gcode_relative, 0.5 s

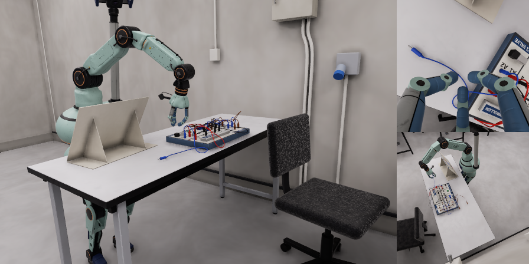R 516 126 901, -30 2 -95, -4 100 3, 18, tips 0 -17 146, 15 8 147, -15 8 147. Base. Camera 1478 -846 1174, -63 74 -23, 77 64 -3

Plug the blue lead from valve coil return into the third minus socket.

G91 G1 X26.6 Y-52.5 Z-32.8 A-33.7 B-7.4 C-4.1 S18.3
